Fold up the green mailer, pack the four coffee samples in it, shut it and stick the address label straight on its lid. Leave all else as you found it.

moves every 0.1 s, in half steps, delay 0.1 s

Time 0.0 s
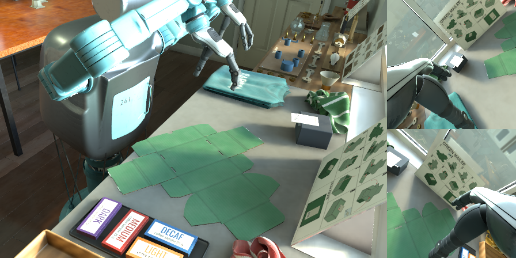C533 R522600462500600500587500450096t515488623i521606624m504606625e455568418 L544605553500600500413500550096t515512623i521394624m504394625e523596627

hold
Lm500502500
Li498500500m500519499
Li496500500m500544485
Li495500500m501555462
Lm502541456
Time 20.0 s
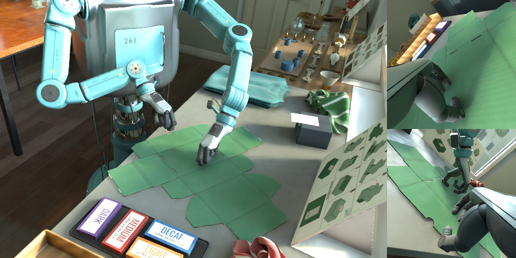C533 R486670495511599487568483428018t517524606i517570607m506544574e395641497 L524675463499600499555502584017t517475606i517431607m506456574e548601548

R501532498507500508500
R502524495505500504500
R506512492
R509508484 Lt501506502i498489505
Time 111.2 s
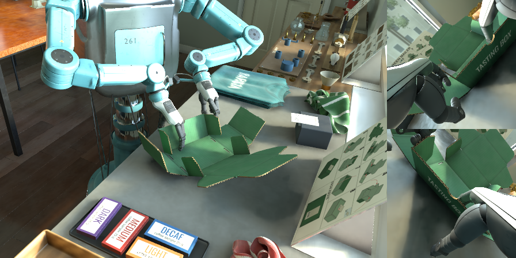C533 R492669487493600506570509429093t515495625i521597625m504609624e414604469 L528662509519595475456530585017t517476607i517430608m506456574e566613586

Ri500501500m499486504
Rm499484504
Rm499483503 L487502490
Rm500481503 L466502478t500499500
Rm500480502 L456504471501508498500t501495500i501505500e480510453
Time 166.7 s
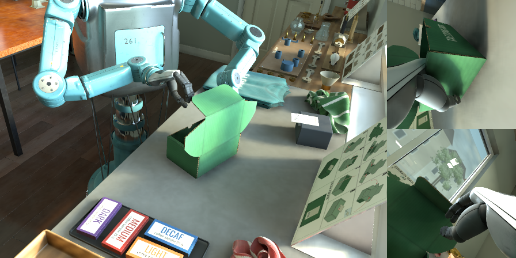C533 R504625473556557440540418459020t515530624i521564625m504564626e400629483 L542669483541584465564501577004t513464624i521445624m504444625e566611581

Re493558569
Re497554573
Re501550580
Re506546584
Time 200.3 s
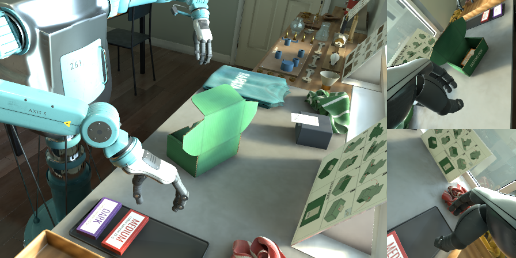C533 R487637383500600500599500490063t515508624i521586626m504586625e393568383 L518618543499600500464499593026t515474624i521433625m504432625e477580628

B498561449
B498564447
B497564446
B497563447
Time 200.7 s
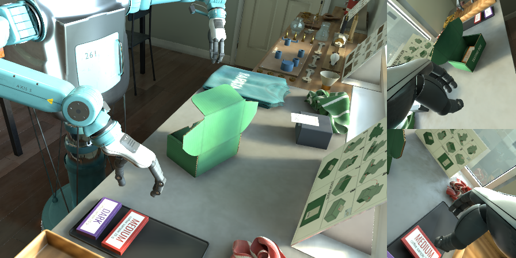C533 R476637394500600500597500476063t515508624i521586626m504586625e385568404 L530618548499600500478500597026t515474624i521433625m504432625e497580636

B498559450
B498554455
R501502498 B498547461
B498539467
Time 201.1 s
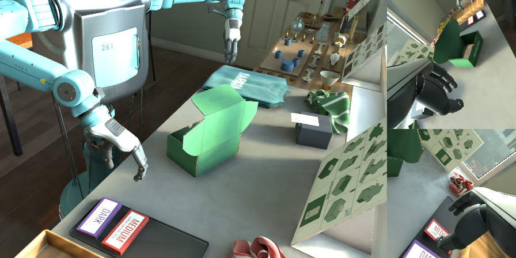C533 R466636408500600499592500460063t515508624i521586626m504586625e377568436 L544618551499600500494500600026t515474624i521433625m504432625e530580644

B498529475
B498518484
B499508494
hold
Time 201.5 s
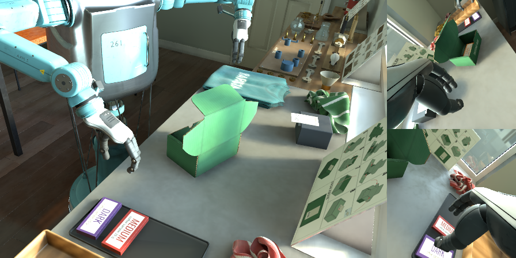C533 R463636412500600499590500456063t515508624i521586626m504586625e375568445 L549618551499600500499500600026t515474624i521433625m504432625e539580645

hold
hold
hold
R508522473
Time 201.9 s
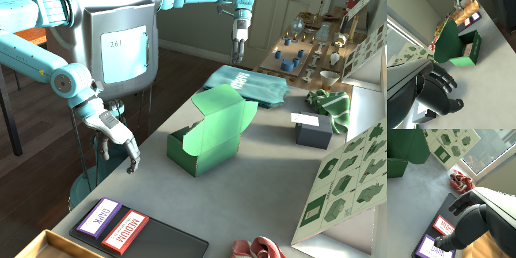C533 R463636412500600500590500456063t515508624i521586626m504586625e375568445 L548618551499600500499500600026t515474624i521433625m504432625e540580645

R516544446
R521556435
R521554435
R520550437
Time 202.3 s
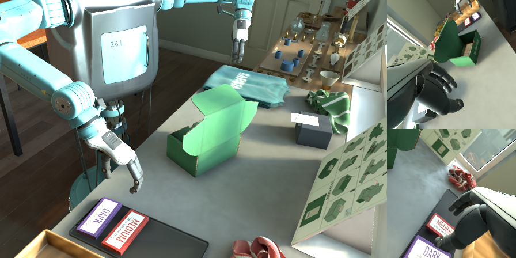C533 R467647400500600500590500456063t515508624i521586626m504586625e386575443 L548618551499600500499500600026t515474624i521433625m504432625e540580645

R518548440
R514542449
R511532461
R505518478
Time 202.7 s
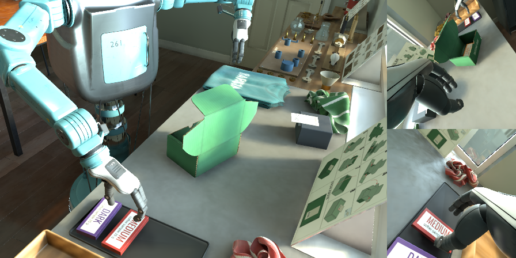C533 R470655390500600500590500456063t515508624i521586626m504586625e395583443 L548618551499600500499500600026t515474624i521433625m504432625e540580645

hold
R501500498
hold
hold
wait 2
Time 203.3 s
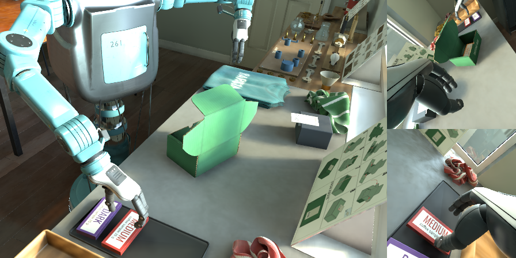C533 R471656388500600500590500456063t515508624i521586626m504586625e399586444 L548618551499600500499500600026t515474624i521433625m504432625e540580645

hold
R498500499
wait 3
R501528498502502501500
R501552498
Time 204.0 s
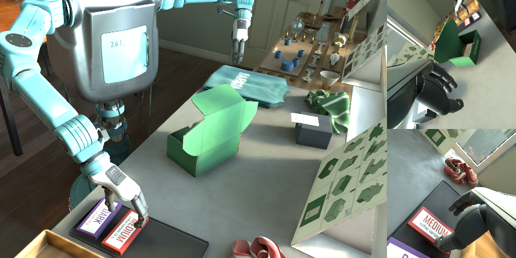C533 R470657388500600500590500456063t515508624i521586626m504586625e399586444 L548618551499600500499500600026t515474624i521433625m504432625e540580645

R500554500
R500540500
R500532500500502500500
R500528500
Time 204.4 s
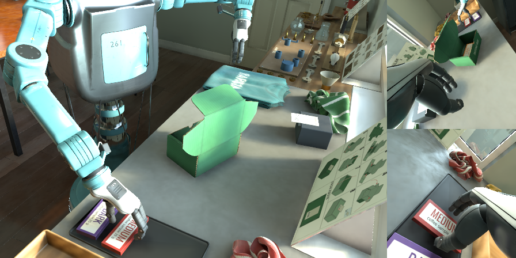C533 R470668388500600501589501455063t515508624i521586626m504586625e403594446 L548618551499600500499500600026t515474624i521433625m504432625e540580645

R500518500
hold
hold
Rt500503500i500499500m500497500
Rt500506500i500493500m500495500
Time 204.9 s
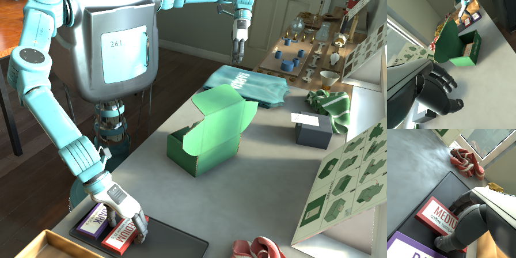C533 R470670388500600501589500454062t516508624i521586626m504586625e404596446 L548618551499600500499500600026t515474624i521433625m504432625e540580645

Ri500491500
Rt500505500i500496500m500495500
Rt500499500m500495500
Rt499500500i500499500m501500500
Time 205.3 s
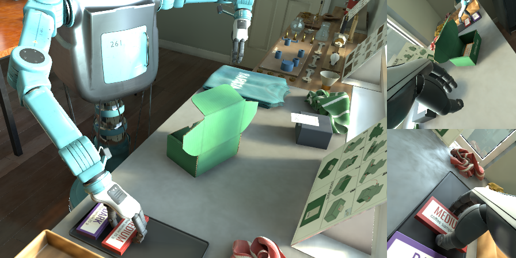C533 R470670388500600501589500454053t516513624i521580626m504581625e404596446 L548618551499600500499500600026t515474624i521433625m504432625e540580645

Rt500505500i500495499m500500499
Rt500509499i500493499
Rm500498500
Rm500497500
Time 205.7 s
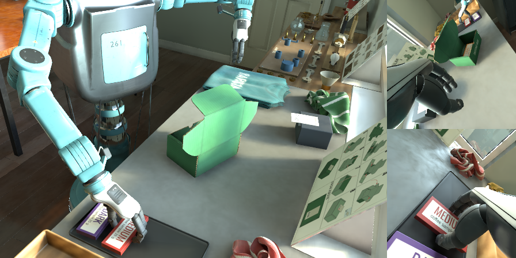C533 R470670388500600501589500454051t515514624i521579625m504581625e404596446 L548618551499600500499500600026t515474624i521433625m504432625e540580645

hold
hold
R500484500t501508500
R500462500e486464492
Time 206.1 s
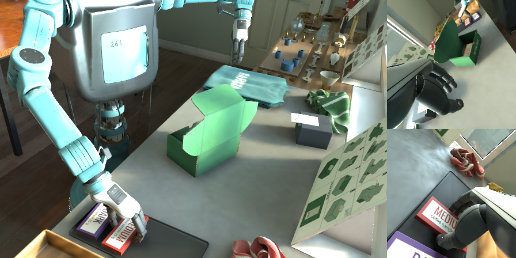C533 R470669388500600501589501454051t515514624i521579625m504580625e403595446 L548618551499600500499500600026t515474624i521433625m504432625e540580645

R500432504498502499500
R501414516498504499500
R503422546497510497500
R503446576496514494500
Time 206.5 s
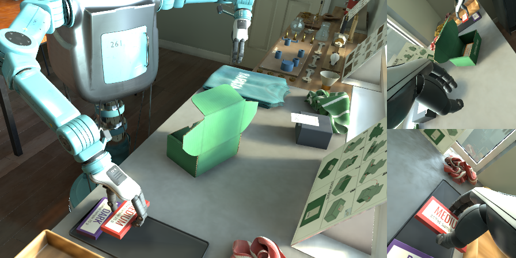C533 R471655390500600499588499452051t515514624i521579625m504580625e398585444 L548618551499600500499500600026t515474624i521433625m504432625e540580645

R502466591496516494500e451436502
R504474597499516493500e450474504
R506478597499516493500e453504503
R508480598496516494500e466510502
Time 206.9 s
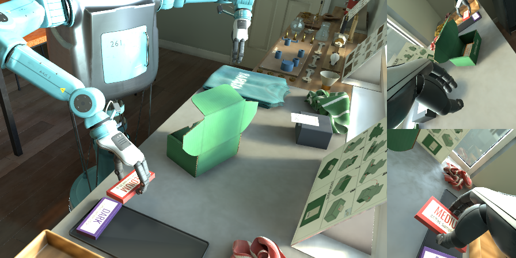C533 R471647412505600495581493441051t515514625i521579625m504580625e384573444 L548618551499600500499500600026t515474624i521433625m504432625e540580645

R510482599494518493500e484506501
R512482600495518491500
R514484601497518492500
R519488599496516494500
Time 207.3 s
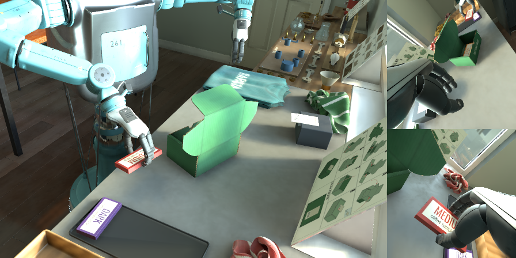C533 R474643433510599490572486432051t515514625i521579625m504580625e383575444 L548618551499600500499500600026t515474624i521433625m504432625e540580645

R532494594497512497500e563502496
R549500586499508497500e584502499
R565504578497504497500e600508506
R575506572495500496500e608512514
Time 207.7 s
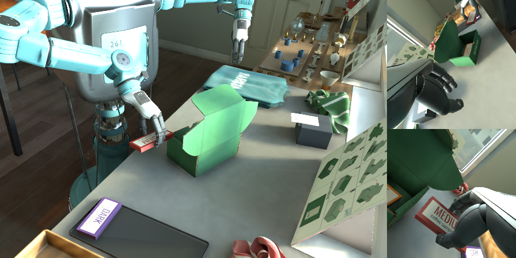C533 R484643451512598487566482427051t515514625i521579625m504580625e399576444 L548618551499600500499500600026t515474624i521433625m504432625e540580645

R581508568495500496500e609512521
R583506564495500496500e607516531
R584504562e598514536
R581506559e591514541
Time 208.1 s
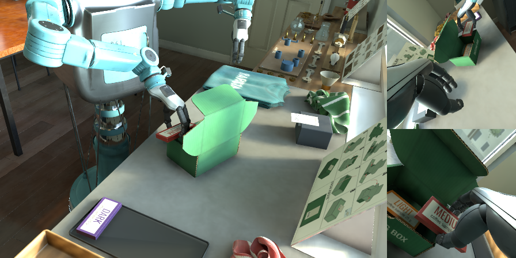C533 R502644465515598484566478428051t515514625i521579625m504580625e422579450 L548618551499600500499500600026t515474624i521433625m504432625e540580645

R579514549504500502500e579516543
R574522536506500505500e565518541
R557540515511498509500e545524531
R540554499516498514500e529528524
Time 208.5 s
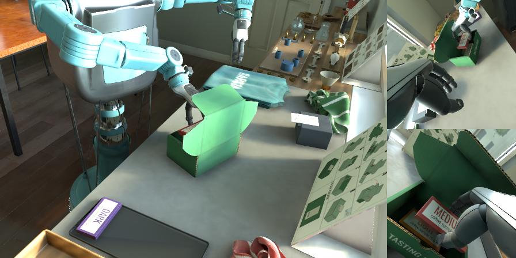C533 R517649473510599488567484427051t515514625i521579625m504580625e436583458 L548618551499600500499500600026t515474624i521433625m504432625e540580645

R522556490519500515500e517528516
R511550490518500515500e510524511
R503542493511500509500
R501532498505500504500
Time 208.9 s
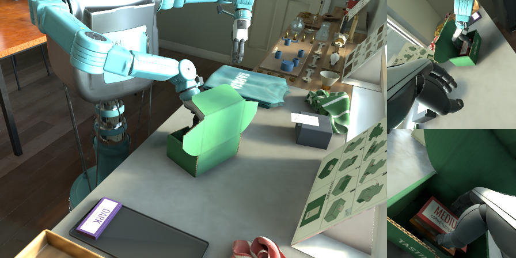C533 R520660472500600500567500426051t515514625i521579625m504580625e439588461 L548618551499600500499500600026t515474624i521433625m504432625e540580645

R500518500
R498508499t501506500i500495500
R498502499t500503500i500498500m500499500
Rt500499500i500501500m500501500
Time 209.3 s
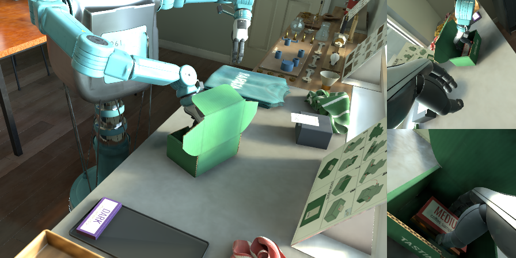C533 R519663472499600501567501426051t516513625i521579625m504580625e440590462 L548618551499600500499500600026t515474624i521433625m504432625e540580645

hold
Rt500498500i500502500m500502500
Rt500498500i500502500m500503500
Rt500495500i500505500m500505500
Ri500505500
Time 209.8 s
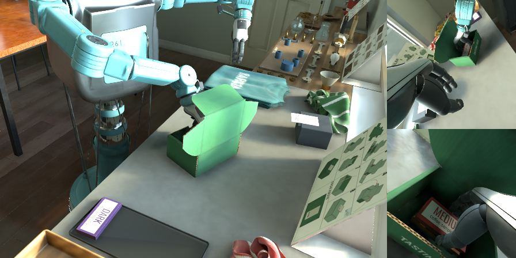C533 R520663472500600501567501426056t515511625i521581625m504582625e439590461 L548618551499600500499500600026t515474624i521433625m504432625e540580645

hold
Rt500499500
hold
hold
R498468504493500492500
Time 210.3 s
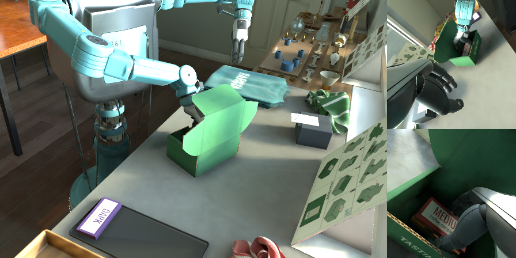C533 R519663472500600500567501426064t515507625i521586625m504586625e439590461 L548618551499600500499500600026t515474624i521433625m504432625e540580645

R495438506486500487500
R485428509481500483500e487460485
R473436507481500483500e483462484
R452452496484500486500
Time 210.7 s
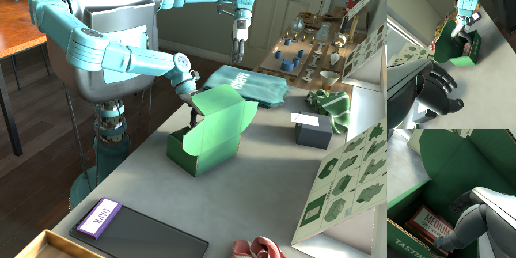C533 R517649473511599488567484427064t515507625i521586625m504586625e436582458 L548618551499600500499500600026t515474624i521433625m504432625e540580645

R436468477490500493500
R424480459
R418490447500500500500e416482457
R417496440502500501500e406480460
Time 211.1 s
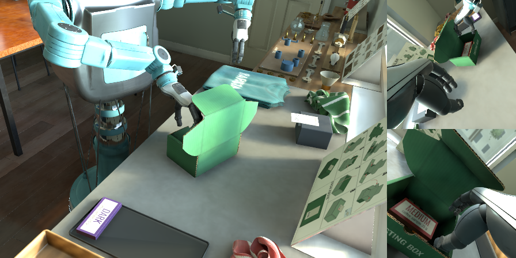C533 R504644467515598484566478428064t515507625i521586625m504586625e426580452 L548618551499600500499500600026t515474624i521433625m504432625e540580645

R417496436503500503500e401484466
R418494434506500507500e395488474
R419494432506500507500e392486482
R423498428506492507500t500504500i500497500m500499500e392484490
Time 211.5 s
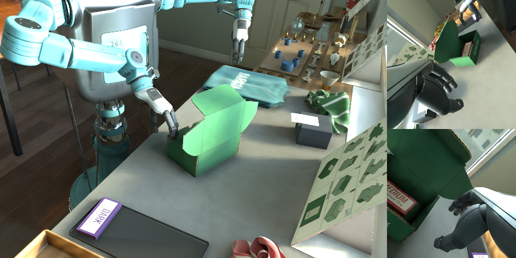C533 R484643451512598487567482428064t515507625i521586625m504586625e399576444 L548618551499600500499500600026t515474624i521433625m504432625e540580645

R429506424506482507500t500501500i500499500
R439512417506478507500
R446518412505478509500i500501500
R453522410505478509500e448494509
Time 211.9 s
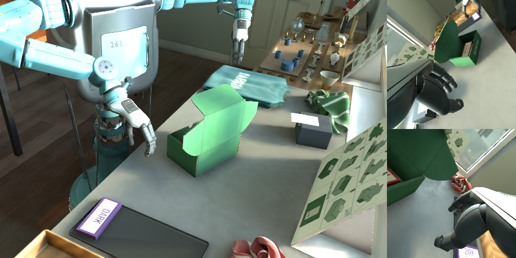C533 R470645434508599492577489438062t515509625i521585625m504586625e378575444 L548618551499600500499500600026t515474624i521433625m504432625e540580645

R458526408506478507500e464498508
R459528407506478507500e480506504
R458530408504478506500e490512502
R459528411504480506500e503514499
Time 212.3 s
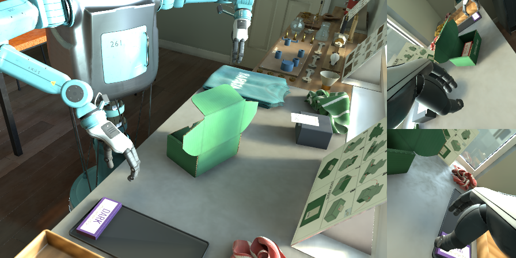C533 R461651415504600498587496451062t515508625i521585625m504586625e373575445 L548618551499600500499500600026t515474624i521433625m504432625e540580645

R463524413501480507500e511526496
R470520425502482505500e515536496
R476518443503484503500e517532497
R484510467
